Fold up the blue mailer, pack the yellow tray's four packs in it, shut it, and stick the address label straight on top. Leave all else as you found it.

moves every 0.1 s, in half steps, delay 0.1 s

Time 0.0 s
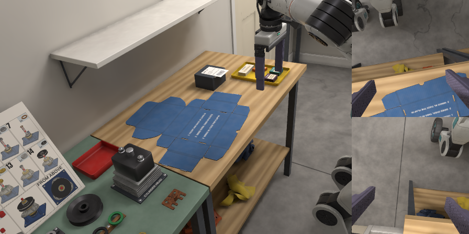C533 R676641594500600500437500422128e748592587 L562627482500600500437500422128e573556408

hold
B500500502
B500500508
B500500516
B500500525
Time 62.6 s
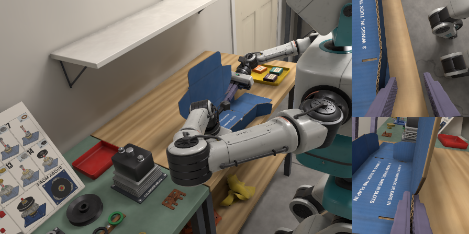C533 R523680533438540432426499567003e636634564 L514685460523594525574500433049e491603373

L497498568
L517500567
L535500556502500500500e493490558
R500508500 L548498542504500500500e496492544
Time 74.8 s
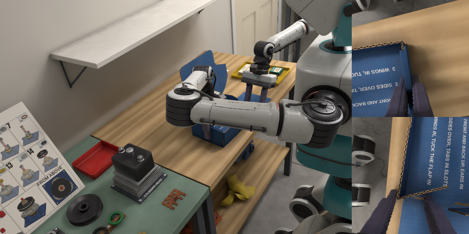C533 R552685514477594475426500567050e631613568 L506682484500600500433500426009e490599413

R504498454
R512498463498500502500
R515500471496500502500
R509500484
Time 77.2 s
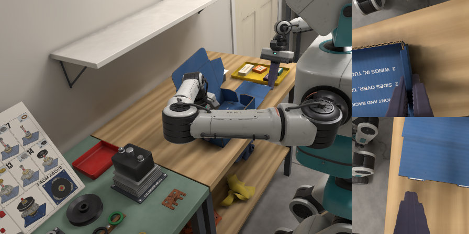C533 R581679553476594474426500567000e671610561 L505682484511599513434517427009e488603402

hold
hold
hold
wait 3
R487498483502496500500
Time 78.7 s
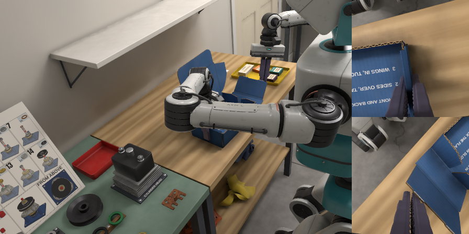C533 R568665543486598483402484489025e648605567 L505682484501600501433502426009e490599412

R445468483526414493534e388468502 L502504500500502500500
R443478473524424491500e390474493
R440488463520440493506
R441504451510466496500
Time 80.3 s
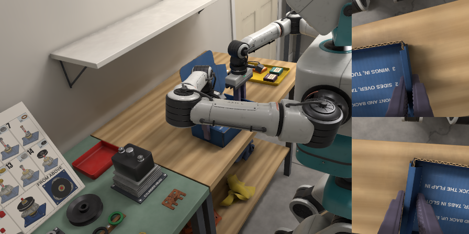C533 R543682525500600500433500426017e608610563 L506682484500600500433500426009e490599412

R502506504
R500508500
R500510500
R500512500
R500516500
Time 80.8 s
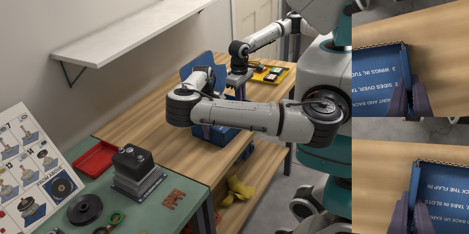C533 R543682526500600500433500426009e609610563 L506682484500600500433500426009e490599412

R500518500
hold
R500520500
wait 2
R506512508 L494504494
R511506513500500500519e516494507 L489504487500500500520
R513504515 L487504485
hold
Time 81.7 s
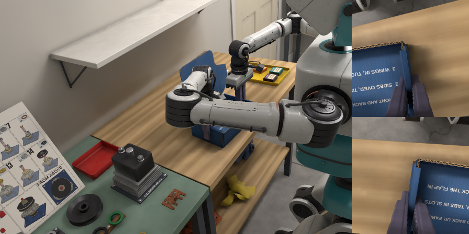C533 R543682526499600500433499425009e609609563 L506682484500600500433500426009e490599412

hold
hold
hold
R502500502 L496502496
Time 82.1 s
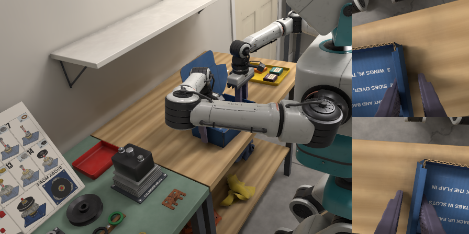C533 R545682527500600500433500426028e611609564 L504682482500600500433500426029e490599410

R508508510 L489510489
R517518519 L481520481
R519524523 L479524477
R521528525 L477528475
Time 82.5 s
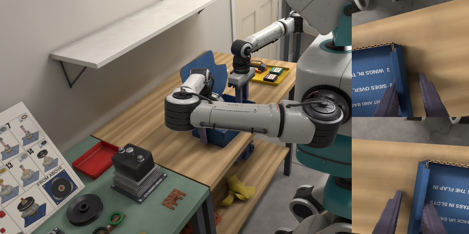C533 R545683528497600499434498425033e613610564 L504683482500600502433502426034e489600409

R521528525 L477528475
hold
L477524475
R521522523502502496504
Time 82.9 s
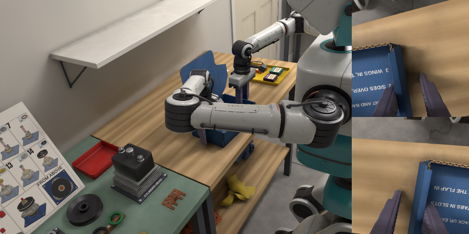C533 R545683528497600499434498425034e613610564 L504683482500600502432502426035e489600409

hold
R521522523
L479524475
hold
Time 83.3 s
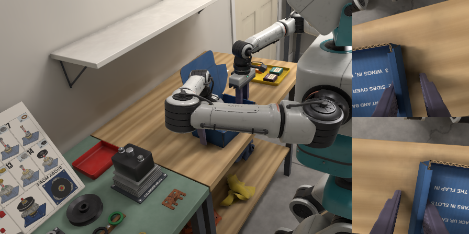C533 R545684528497600500433498425035e613610564 L503684482500600502433502426035e489600409

hold
R521524523
hold
R521522523502502494490
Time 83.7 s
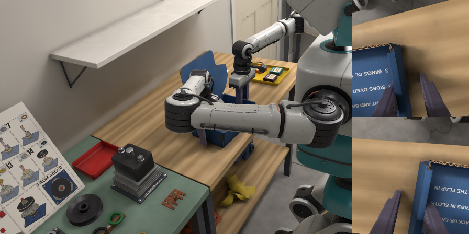C533 R545684528497600500433498425035e613610564 L503684482500600502433502426035e489600409

R521522523
hold
hold
R519522521502500496496 L481524479
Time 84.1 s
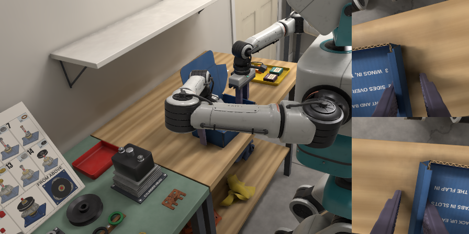C533 R545684528498600500433498425031e612610564 L503684482500600502433502426035e489600409

R504522504 L494524492
R489516487500502496500 L506526506496500500504
R487482487 L506528508
R492438490 L504520506
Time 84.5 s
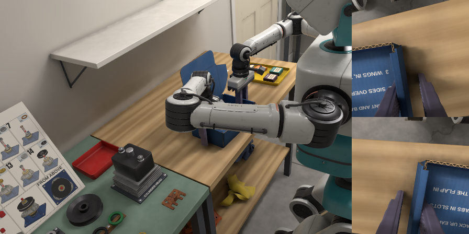C533 R544685526500600500433500426027e609610563 L504687483500600500433500426028e490602411

R496412496 L502522502
R498410504 L502520502
R505440516 L502510500
R509480526 L502496502
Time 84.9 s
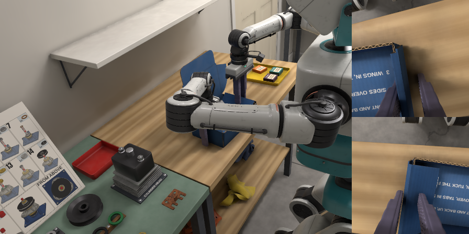C533 R543667526499600500433499426028e610603563 L504687483500600501433501426028e490602411

R507510520 L506466506
R502524506 L508434510
R500530498 L506412506e508448502
R500534500 L500408502e508450496
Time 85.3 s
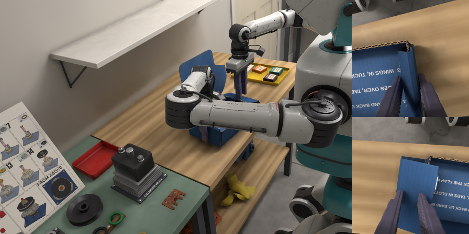C533 R545668529499600500433499426028e612604564 L506677484500600500433500426029e491595411

R502538502 L486438495
R504542504 L475480487
L480510493
R506542506 L492526500
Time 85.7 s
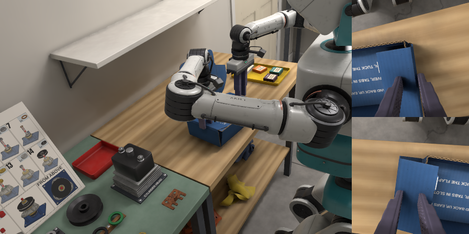C533 R544668528496600498433496426028e613605564 L503666482500600500433500426029e491592408

L498534504
L496536502
L492538498
L492542496
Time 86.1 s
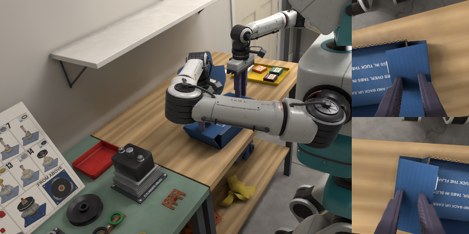C533 R544669528496600498433496426028e613605564 L503668483500600502432502426029e490594408

L492544496
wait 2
L496508498502500496540
L498476498509502488540
L488456493525502477540
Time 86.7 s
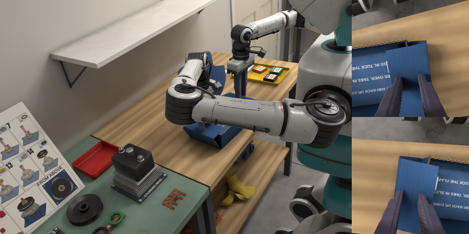C533 R544669528496600498433496426028e613605564 L503668482503600503432505426030e490594405

L475456485538500466540
L469480478542500460534e498544380
L473498479540500462500
L483508489531500472500
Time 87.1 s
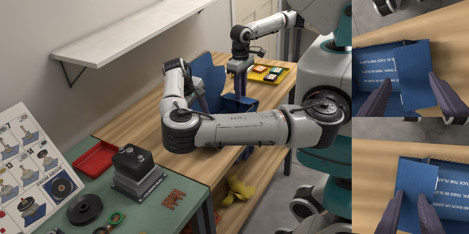C533 R544669528496600498433496426028e613605564 L498660478528591530438542433069e489603381

L492518498519500483500
L500534506510500492500
L507546512504500496497
L515536523502500496500
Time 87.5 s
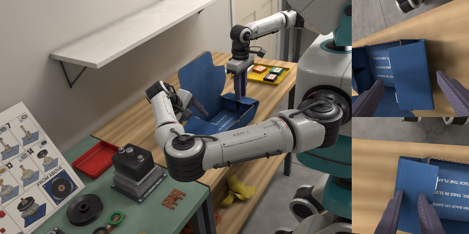C533 R544669528496600498433496426028e613605564 L498665477539582542444557440096e489610377

L524518533504500494494
L528508535506500494500
L526504533506500496493
L524504531506500496500
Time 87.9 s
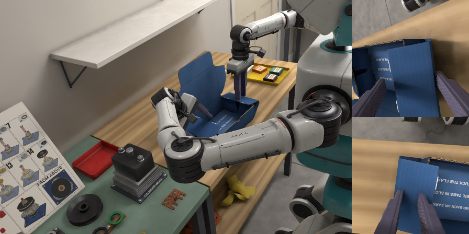C533 R544669528496600498433496426028e613605564 L503669483542579545446561442086e489612380

L521504529504500496487e497498516
Re490504497 L511508515e498496508
L500510504498500500486
L496514500498500502500
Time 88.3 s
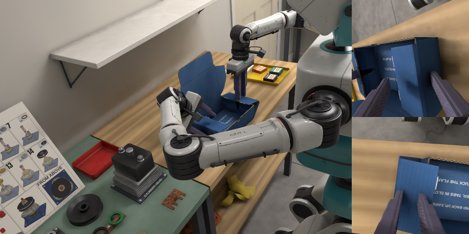C533 R544669528496600498433496426028e613604564 L506670486542578546447563443065e488612382

L498514502496502502494
L500516502487502511500
L502518506475500521496
L502520506464500532500
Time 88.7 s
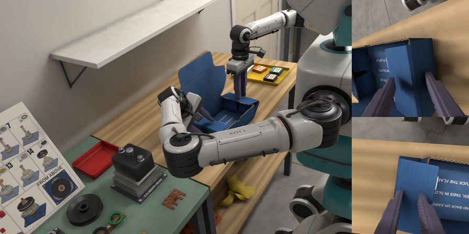C533 R544669528496600498433496426028e613604564 L505672486536584539442554438053e488608387

L502522506458500536500
L498524504458500536500
L494526500462500534495
L492526496471500525500
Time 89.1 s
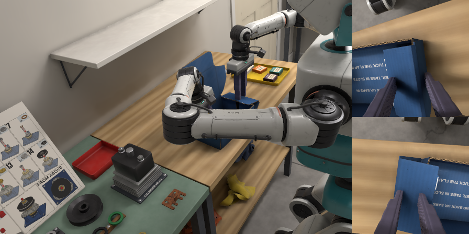C533 R544669528496600498433496426028e613604564 L506676486510599511433515427048e489598408

L490526493483502515490
L485524489492500506493
L485522489498500500490
L488516491500500498484
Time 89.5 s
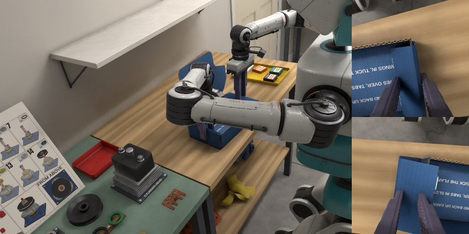C533 R544669528496600498433496426028e613604564 L504680484500600500432500427038e490598412

L492510496500500500462e500494494
L496508500e500496496
L496506500e500500500
L498506504
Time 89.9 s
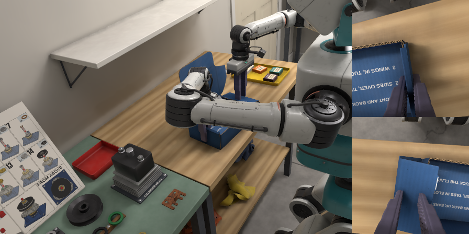C533 R544669528496600498433496426028e613604564 L502682482500600500432500426009e490598411

L498510502
L498512502
L498514502
L498516504
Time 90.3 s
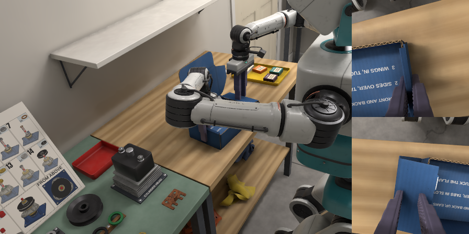C533 R544669528496600498433496426028e613604564 L502682482500600500432500426009e490598411

L498518504
hold
hold
R508516506
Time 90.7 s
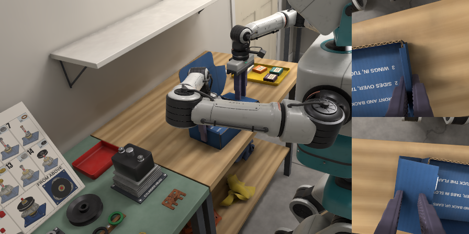C533 R544669528496600498433496426028e613604564 L502682482500600500432500426009e490598411

R510492502504502492500
R508460492500508496500
R499436478492518502508
R484454463477538511500
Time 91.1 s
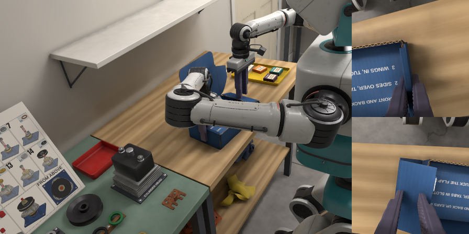C533 R545662527497600497430496429028e613601564 L502682483500600500432500427009e490598411

R471482449461556518515
R467498444455564520500
R463502442455566520507e549526514
R459502442453564516500
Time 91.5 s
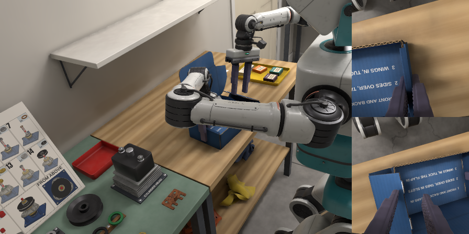C533 R539658516477594475410470469050e622605567 L502682483500600500432500427009e490598411

R455502442447562513508
R451506440442558507500
R447510439436552501509
R441512437432546493500
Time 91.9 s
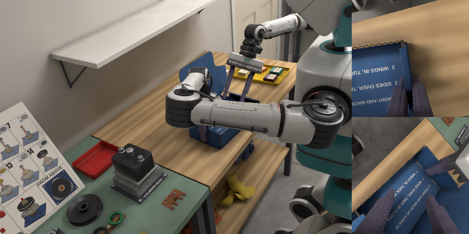C533 R529658502454577455411462527066e626615567 L502682483500600500432500427009e490598411

R437512439429540489507
R435512443435534489500 L498512500
R437514447445528491500 L498506500
R444512453468516496500 L498504500
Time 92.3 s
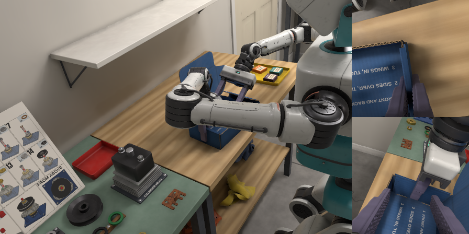C533 R515661489443553437423492563074e620627564 L502682483500600500432500427009e490598410

R452512460488506499500
R460510468496502500500e457502484
R467510474
R481506485 L500504500
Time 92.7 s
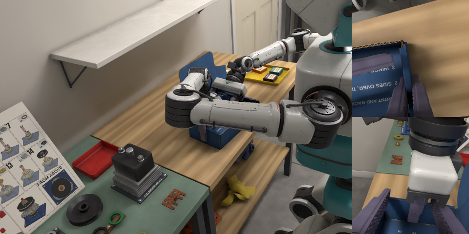C533 R505663481440546435426500568074e611630560 L502682483500600500432500427009e490598410

R494504494
hold
hold
L500504500500500498508
hold
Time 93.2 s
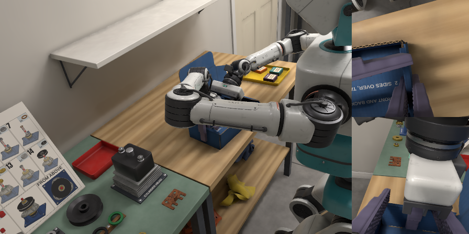C533 R504663479440546435426500568074e610630560 L502682483500600500432500427009e490598410

hold
hold
hold
hold
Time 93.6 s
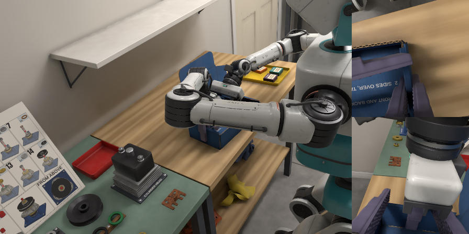C533 R504663479440547435426500568074e610630560 L502682483500600500432500427009e490598410

L500504500500500500500
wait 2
R500512500
R500524500
R500528500
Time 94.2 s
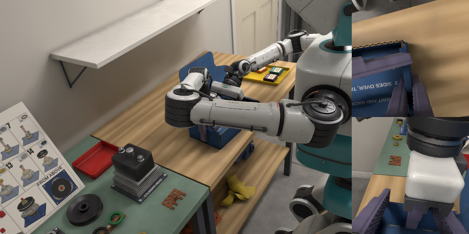C533 R504665479440546435426500568074e610631560 L502682483500600500432500427009e490598410

R500532502
R502536504
R504540506
hold
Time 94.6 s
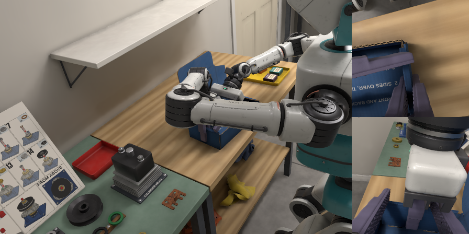C533 R503666479439543434426500568074e611633559 L502682483500600500432500427009e490598411

R504540508
R506540508
R506540510
hold
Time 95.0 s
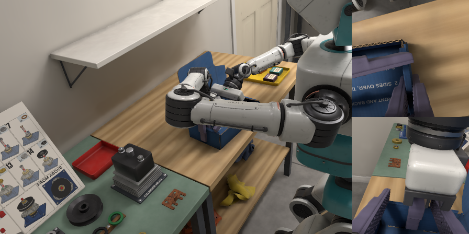C533 R503666479439542433426500568074e611634559 L502682483500600500432500427009e490598411

hold
hold
R509540512
R511540513
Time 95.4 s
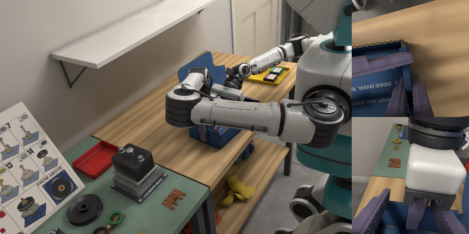C533 R503666479439542433426500568074e611634559 L502682483500600500432500427009e490598411

R513540515
L500502500500500498508
R515540517
hold
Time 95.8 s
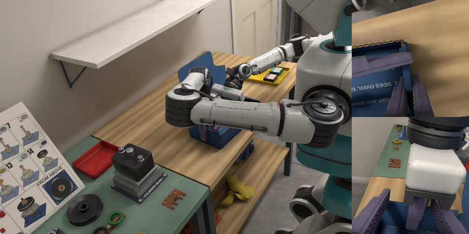C533 R504666480438541433427500568074e612635559 L503682483500600500432500427010e490598411

hold
R513540515
L496502498500500500500
hold
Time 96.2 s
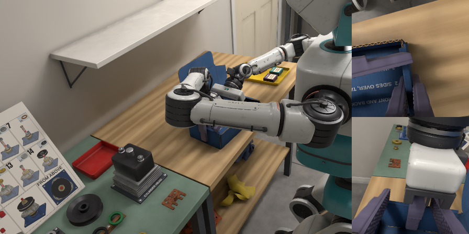C533 R504666480438541433427500568074e612635559 L503682483500600500432500427010e490598411

hold
hold
R508526510
R504514506
R502504504
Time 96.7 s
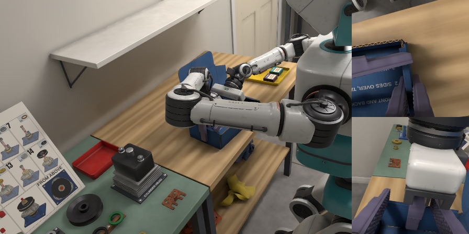C533 R504666480439543434427500568074e611633560 L503682483500600500432500427010e490598411

R500496502
R500498502
R500506500
R500516502 L498504500
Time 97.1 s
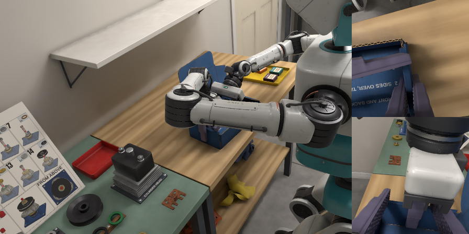C533 R504665480440546435426500568074e611631560 L502682483500600500432500427010e490598411

R502526504
R504536506 L498506500
R506542506 L498508500
R506544506 L498510500
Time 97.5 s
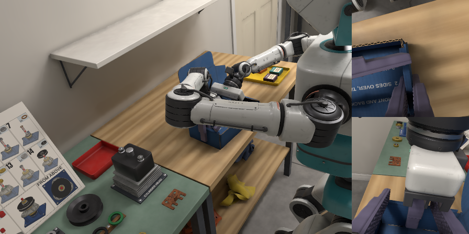C533 R504665480439543434426500568074e611634559 L502682483500600500432500427010e490598411

R506544508
L498510498
L498510498
hold
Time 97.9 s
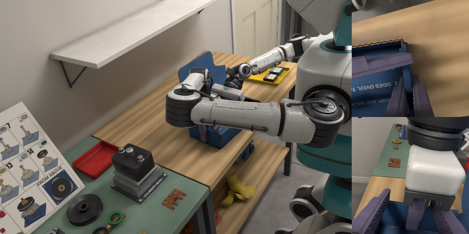C533 R504666480438542433427500568074e612635559 L502683483499600500432499427010e490599411

hold
hold
R508526508 L498506500500500498490
R506510506506500496500 L500504500
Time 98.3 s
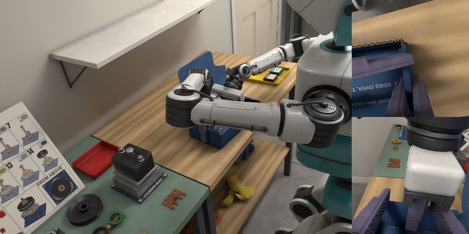C533 R503666479438542433427500568074e611634559 L502683483499600500432500427010e490599411

R502500508500500500500
R498492508494498506500
R494492506492498508500
R494498506492500508500
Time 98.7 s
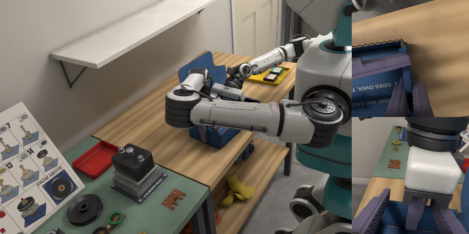C533 R504664481437538432426500568074e614638559 L502683483500600500432500427009e490599411

R496506504
R498512504498502502500
R502516502
R504524504 L500506500
